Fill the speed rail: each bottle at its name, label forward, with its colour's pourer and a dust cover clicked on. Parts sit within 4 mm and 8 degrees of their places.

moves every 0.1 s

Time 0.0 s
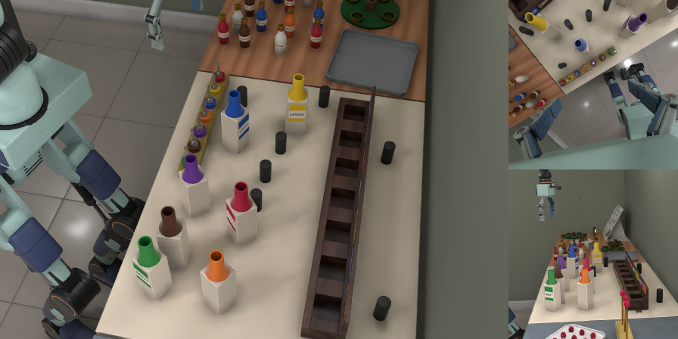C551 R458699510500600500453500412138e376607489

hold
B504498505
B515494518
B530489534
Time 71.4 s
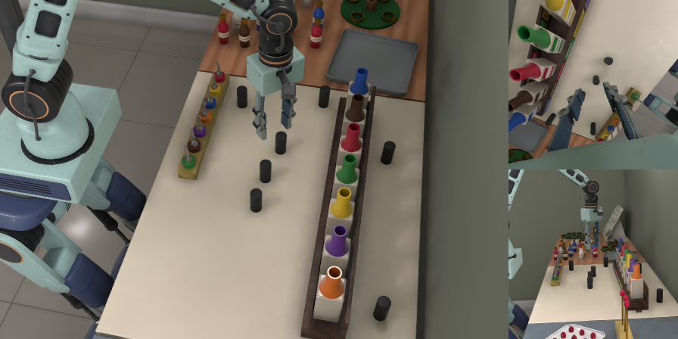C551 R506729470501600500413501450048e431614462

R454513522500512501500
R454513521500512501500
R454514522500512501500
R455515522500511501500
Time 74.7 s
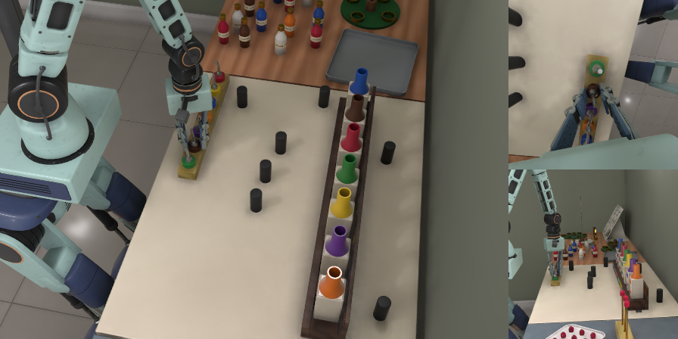C551 R463766491500600500402500481029e433615474

R500479500
R503473500500499500500
R514471500500496500500
R524474501500493501500
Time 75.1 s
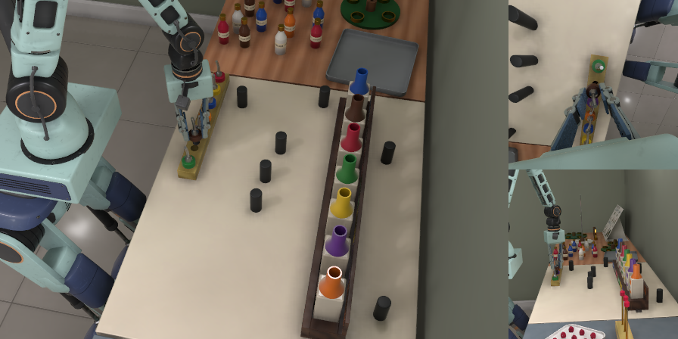C551 R465756491501600500402501479029e424611470

R532477502500488501500
R536479502500484500500
R539480501500482500500
R539481501500481500500
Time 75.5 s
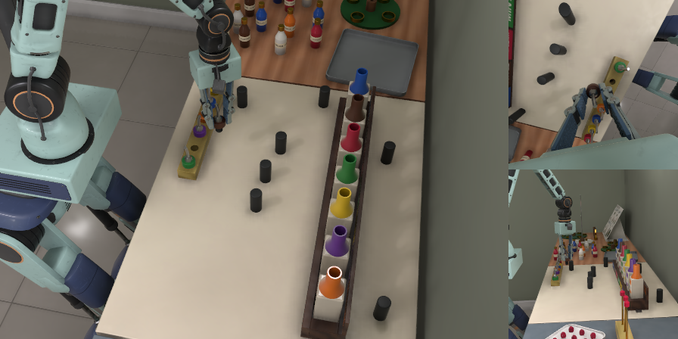C551 R480746492500600500409499458029e426612468

R539482501500481499500
R540482502500481499500
R540483502501481499500
R540483501501481500500
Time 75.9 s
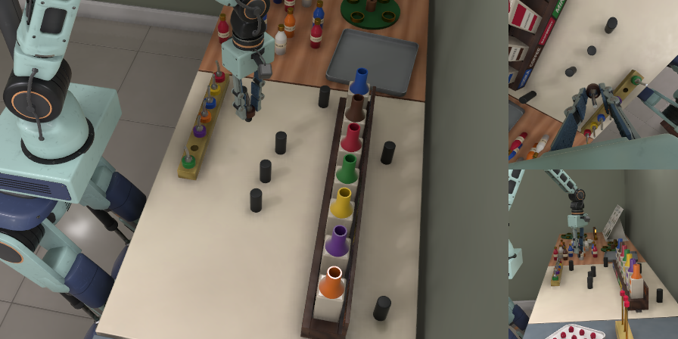C551 R497738492500600500425500434029e433614466

R540483501500480500500
R541483502500480499500
R540484502500481499500e523513493
R540483501500481499500
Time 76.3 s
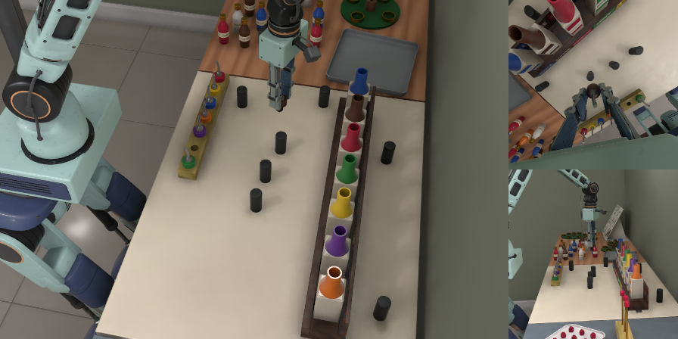C551 R515730493499600500448500415029e443620464

R540484501500481499500
R540484502500481499500
R540484502500481499500
R541485502501481500500
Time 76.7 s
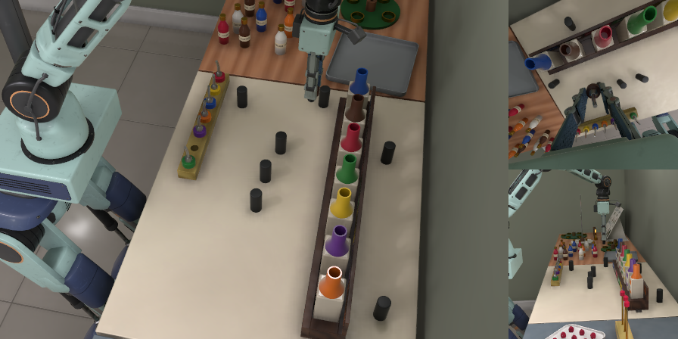C551 R532723493500600500475500403029e454628463

R541487502500481500500
R542488501500482499500
R539492501500486499500
R535497502500490499500
